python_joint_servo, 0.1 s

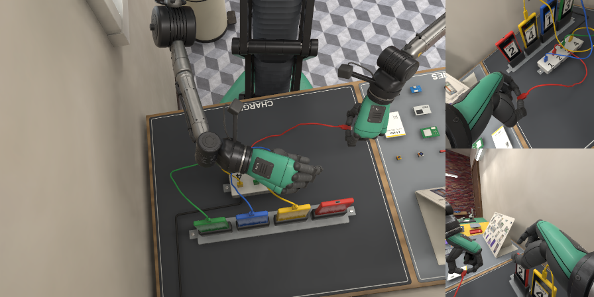R joints 39 6 -29 64 96 -61 -40, 520 92 265, -25 74 -62, 58 63 52, 13, tips 15 27 124, 15 66 125, 6 44 75, -10 40 66, -21 39 60. L joints 17 64 -45 121 42 -58 56, 373 197 132, -21 -22 -95, -98 1 22, 2, tips 18 -34 106, 19 -58 108, 6 -45 63, -10 -42 56, -22 -41 51. Torso joints 391. Base. Camera 771 2 1021, -34 -13 -93, -10 99 -10
right.servo_j([0.672, 0.113, -0.510, 1.121, 1.684, -1.057, -0.706])
right.gripper.move(0.013)
right.move_thumb(0.015, 0.027, 0.124)
right.move_index(0.015, 0.066, 0.125)
right.move_middle(0.006, 0.044, 0.075)
right.move_ring(-0.010, 0.040, 0.066)
right.move_little(-0.021, 0.039, 0.060)
left.servo_j([0.298, 1.121, -0.783, 2.109, 0.741, -1.006, 0.985])
left.gripper.move(0.002)
left.move_thumb(0.018, -0.034, 0.106)
left.move_index(0.019, -0.058, 0.108)
left.move_middle(0.006, -0.045, 0.063)
left.move_ring(-0.010, -0.042, 0.056)
left.move_little(-0.022, -0.041, 0.051)
torso.move(0.391)
base.move(0.000, 0.000, 0.000)

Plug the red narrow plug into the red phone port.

right.servo_j([0.680, 0.101, -0.516, 1.108, 1.688, -1.070, -0.695])
right.move_index(0.015, 0.066, 0.126)
right.move_middle(0.006, 0.044, 0.074)
right.move_ring(-0.010, 0.040, 0.067)
left.servo_j([0.397, 1.089, -0.757, 1.988, 1.061, -0.971, 0.718])
left.gripper.move(0.000)
left.move_thumb(0.018, -0.042, 0.103)
left.move_index(0.020, -0.050, 0.104)
left.move_ring(-0.011, -0.042, 0.056)
